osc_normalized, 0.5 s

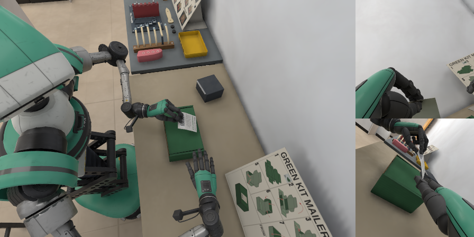R 518 -237 891, 6 34 -94, 15 93 34, 29, tips 56 104 74, 27 143 97, 4 154 102, -17 145 97, -40 120 89. L 486 -9 980, 80 -37 -47, -50 2 -87, 0, tips 14 -41 124, 24 -50 125, 7 -55 125, -10 -43 56, -22 -42 51. Base. Camera 392 -381 1645, 12 49 -86, 98 -20 2

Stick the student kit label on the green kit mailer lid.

[0.004, 0.121, -0.029, 0.000, 0.000, 0.000, 0.39, 0.000, 0.000, 0.000, 0.000, 0.000, 0.000, 0.000, 0.000, 0.000, 0.000, 0.000, 0.000, 0.000, 0.000, 0.000, -0.013, -0.013, -0.036, -0.212, 0.023, 0.150, 0.99, 0.000, 0.000, 0.000, 0.000, 0.000, 0.000, 0.000, 0.000, 0.000, 0.000, 0.000, 0.000, 0.000, 0.000, 0.000, 0.000, 0.000, 0.000]
